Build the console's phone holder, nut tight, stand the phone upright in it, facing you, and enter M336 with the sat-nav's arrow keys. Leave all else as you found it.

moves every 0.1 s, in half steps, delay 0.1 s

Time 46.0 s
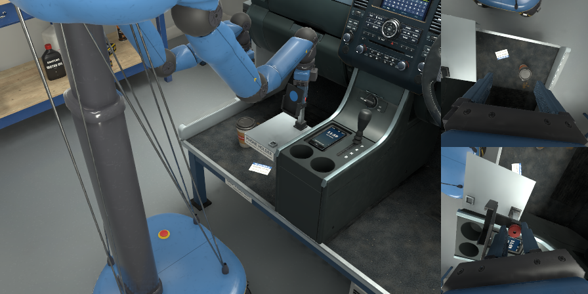C537 R562730616500600499523501597030e514675553 L510729653500600500436500577088e443684612

R500500500500392500500
R500498500500392500500
R500498500500392500500
R500500498500392500500
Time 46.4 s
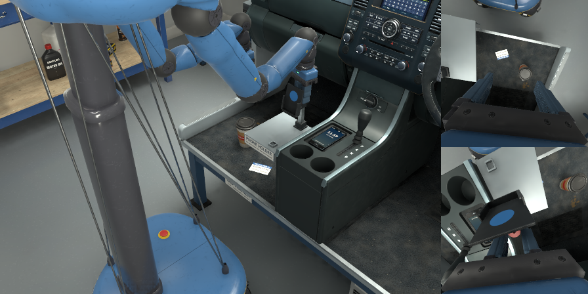C537 R562730616500600500444500583030e514675552 L510729653500600500436500577088e443684612

R500500500500392502500
R498500500500392502500
R500498500500390500500
R500498500500390500500
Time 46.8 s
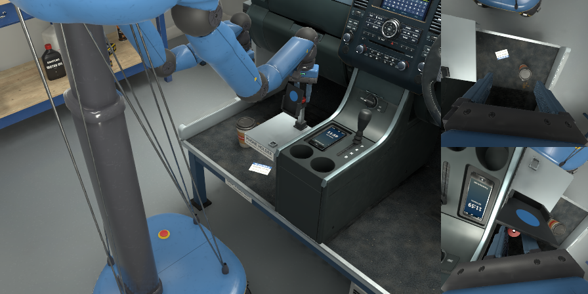C537 R562730616500600499400500504030e514675552 L510729653500600500436500577088e443684612

R500498500500392500500
R498500500500392500500
R498500500500392500500
R500500500500392500500
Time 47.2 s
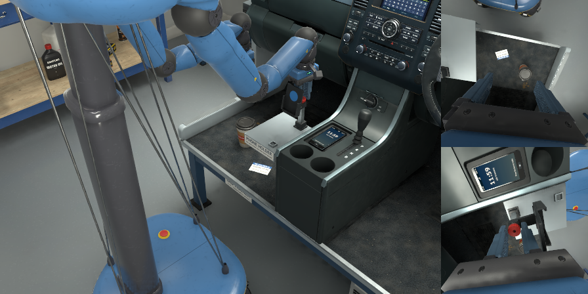C537 R562729616500600499423500437030e514675553 L510729653500600500436500577088e443684612

R500500500500392500500
R500500500500392500500
R500498498500392502500
R500498498500394502500
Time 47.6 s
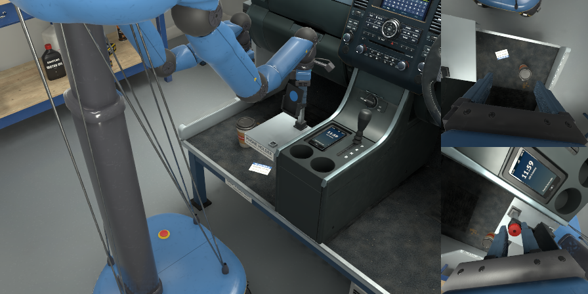C537 R562730616500600499505499400030e514675553 L510729653500600500436500577088e443684612

R500500500500412500500
R500500500500434500500
R500500500500464500500
hold
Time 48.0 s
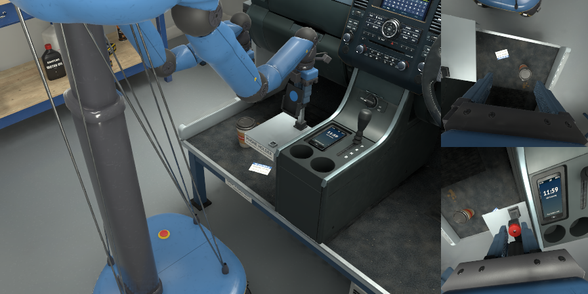C537 R562730616500600499558499418030e514675553 L510729653500600500436500577088e443684612

hold
R498498500500516500470
R498498500500536500500
R500500500500566500500
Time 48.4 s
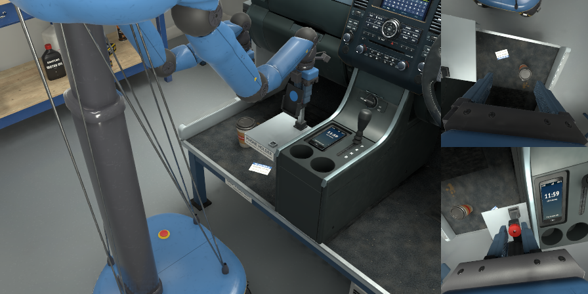C537 R562730616500600499558499418030e514675553 L510729653500600500436500577088e443684612

R500500500500594500500
R500500500500606498500
R500500500500608498500
R500500500500608500500
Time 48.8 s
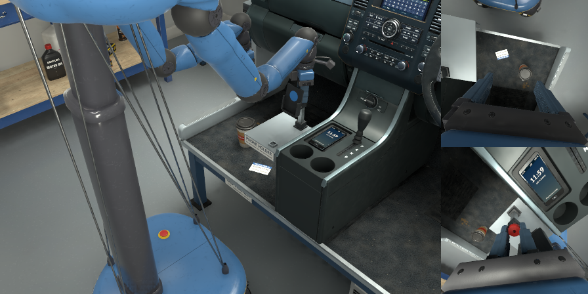C537 R562730616500600499487499401024e514675552 L510729653500600500436500577088e443684612

R500500500500610500500
R500500500500610500500
R500500500500608500500
R498500500500608500500
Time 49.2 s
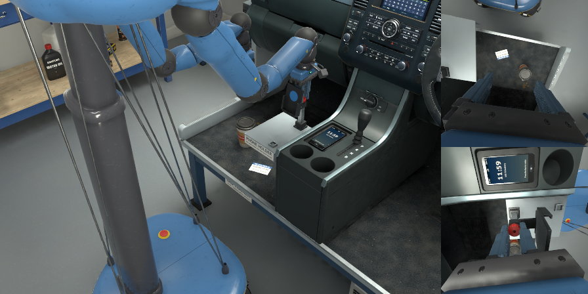C537 R562730616500600500424500435024e514675553 L510729653500600500436500577088e443684612

R498500500500608500500
R498498500500608500500
R498498500500608500500
R498498500498610500500
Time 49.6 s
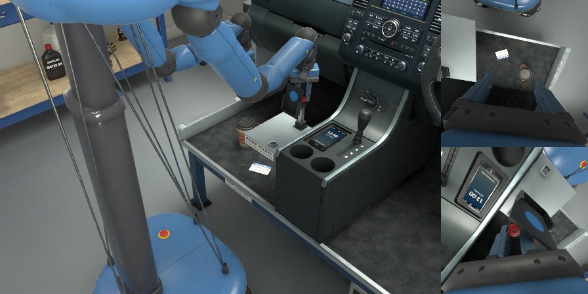C537 R562730616500600500401500511024e514675552 L510729653499600500436500577088e443684612

R498498500498610500500
R498498500500608498500
R498498500500608498500
R498498500500608500500
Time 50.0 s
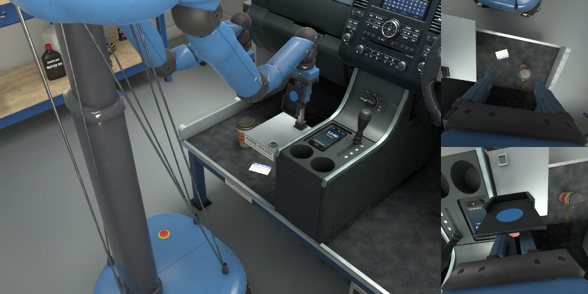C537 R562730616500600499441500581024e514675552 L510729653499600500436500577088e443684612

R498498500500608500500
R498498500500610500500
R498498500500610500500
R498498500500608500500
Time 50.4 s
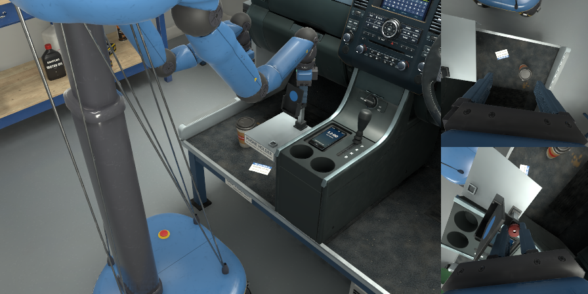C537 R562730616500600499520501598023e514675552 L510729653499600500436500577088e443684612

R498498500500608500500
R498498500500608500500
R498498500500608500500
R498498500500610500500
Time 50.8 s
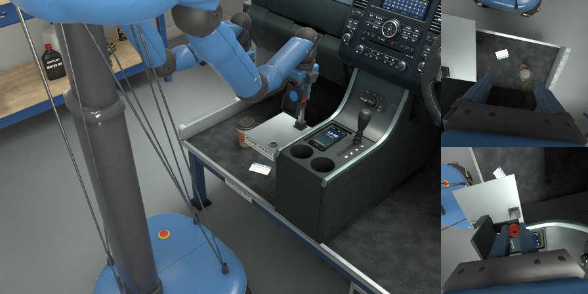C537 R562730616500600500586500551023e514675552 L510729653499600500436500577088e443684612

R498498500500606500510
R498498500500588500506
R498498500500564500500
R500498500498536500500
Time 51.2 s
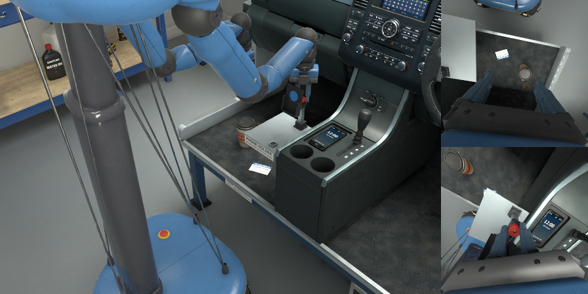C537 R562730616500600500597500478032e514675552 L510729653500600500436500577088e443684612

R500500500
hold
hold
hold
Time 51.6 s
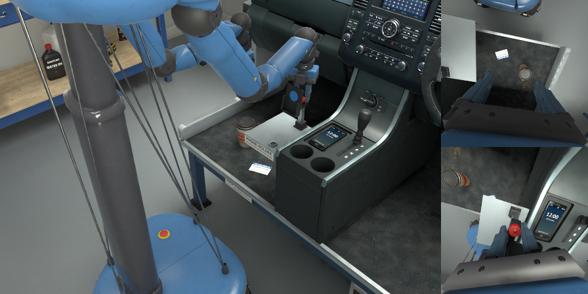C537 R562730616500600499593500463029e514675553 L510729653500600500436500577088e443684612

hold
R500500500502484500500
R500500500502464500500
R500500500500434500500
R500500500500406500500
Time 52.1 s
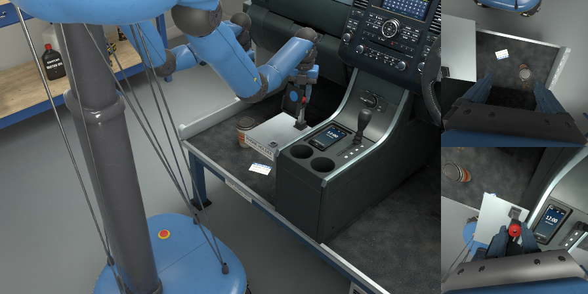C537 R562730616500600500597500475029e514675552 L510729653500600500436500577088e443684612

R500500500500394500500
R500500500500392500500
R498500500500392500500
R498498500500392502500
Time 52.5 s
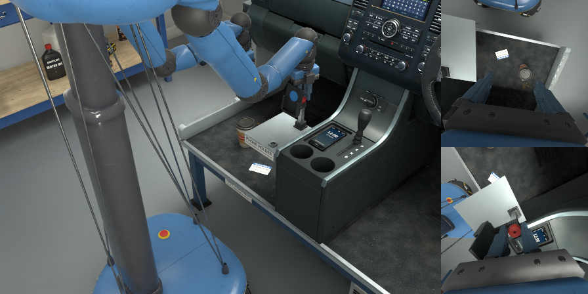C537 R562730616500600500587500549029e514675552 L510729653500600500436500577088e443684612

R500498500500392502500
R502500500500392500500
R500500500500392500500
R498498500500390500500
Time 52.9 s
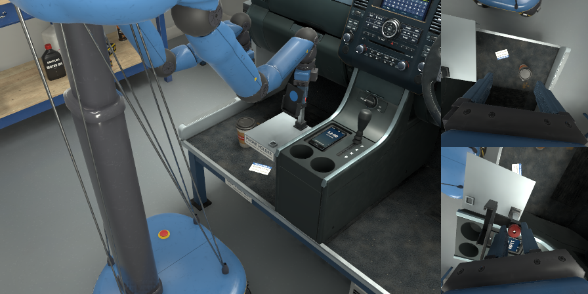C537 R562730616500600500523500597029e514675553 L510729653500600500436500577088e443684612

R500498500500392500500
R500500498500392500500
R500500498500392500500
R500500500500392500500
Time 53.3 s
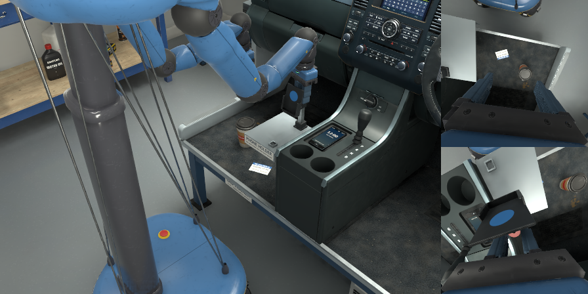C537 R562730616500600500444500583029e514675552 L510729653500600500436500577088e443684612

R500500500500390502500
R498498500500390502500
R500498500500392500500
R500500500500392500500
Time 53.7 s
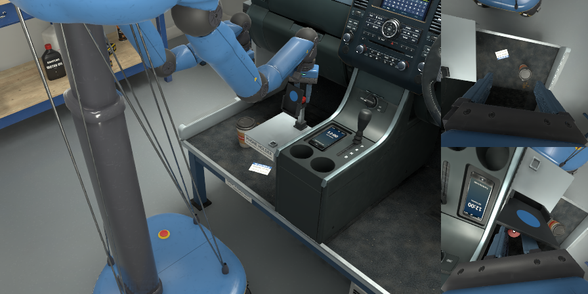C537 R562730616500600500400500503029e514675552 L510729653500600500436500577088e443684612

R500500500500392500500
R500498500500392500500
R498500500500392500500
R498500500500392500500
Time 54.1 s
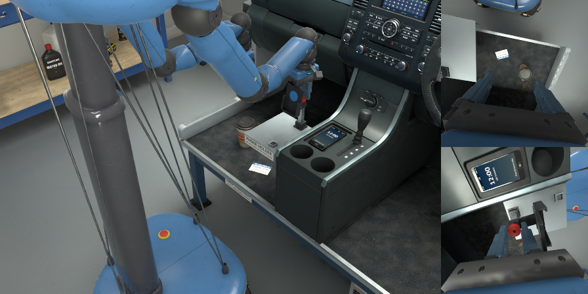C537 R562730616500600499423499436029e514675553 L510729653500600500436500577088e443684612

R500500500500392500500
R500498500500392500500
R500498500500392500500
R500500500500394502500
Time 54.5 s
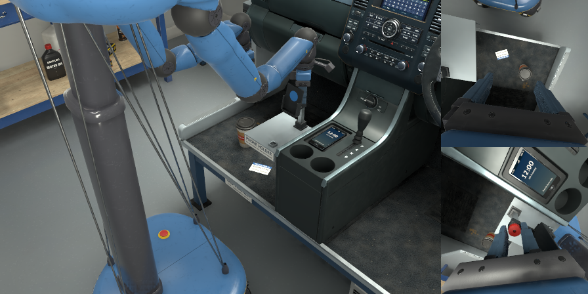C537 R562730616500600499495499400029e514675553 L510729653500600500436500577088e443684612

R500500500500412502500
R500498498500434500500
R500498498500464500500
R500500500
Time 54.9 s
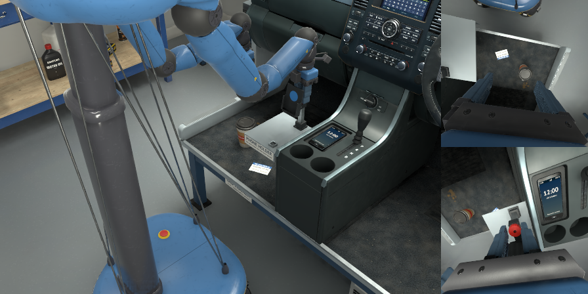C537 R562730616500600499558499418029e514675553 L510729653500600500436500577088e443684612

hold
hold
R500500500502516500471
R498500500502536500500
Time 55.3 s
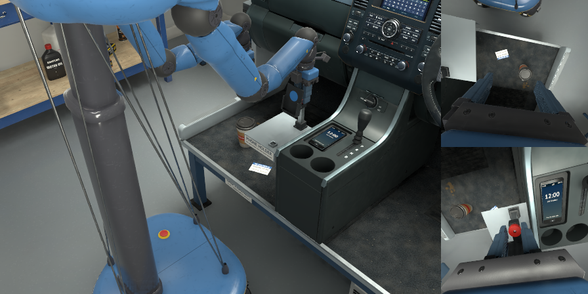C537 R562730616500600499560499420029e514675553 L510729653500600500436500577088e443684612

R498498500500566500500
R500498500499594498500
R500498500499606498500
R500498500500608500500
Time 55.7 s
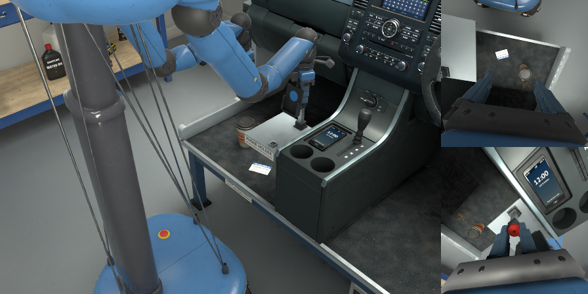C537 R562730616500600499497499400024e514675552 L510729653500600500436500577088e443684612

R500498500500608500500
R500498500500608500500
R500498500500608500500
R500498500500610500500
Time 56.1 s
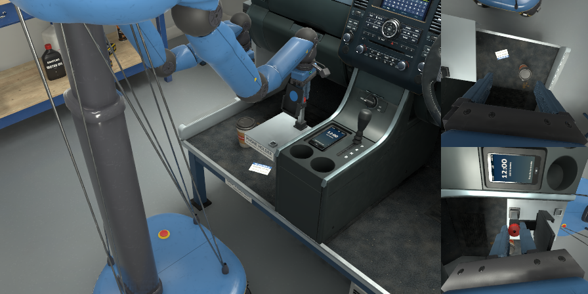C537 R562730616500600500432500427024e514675552 L510729653500600500436500577088e443684612

R498498500500610500500
R498498500500608500500
R498498500500608500500
R498498500500608500500
